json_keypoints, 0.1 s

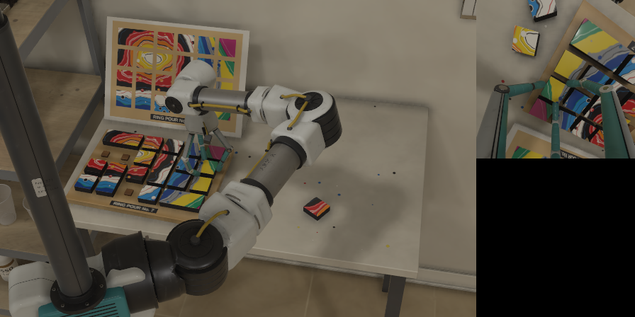R 590 -323 41, 0 0 -100, 51 86 0, 51, tips 0 -31 199, 29 16 199, -28 16 199. Base. Camera -718 -135 1356, 70 -15 -70, -26 -96 -6
{"arm": {"points": [589.9, -323.1, 161.1, 572.1, -353.6, 41.0, 608.6, -292.5, 41.2], "thumb": [0.0, -31.0, 199.0], "index": [28.6, 16.1, 198.9], "middle": [-28.0, 15.8, 199.1]}, "base": [0.0, 0.0, 0.000]}

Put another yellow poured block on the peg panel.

{"arm": {"points": [589.7, -323.1, 159.1, 570.5, -355.3, 39.2, 609.1, -291.1, 39.1], "thumb": [0.0, -32.4, 198.9], "index": [29.4, 17.0, 198.9], "middle": [-29.4, 16.8, 199.0]}}
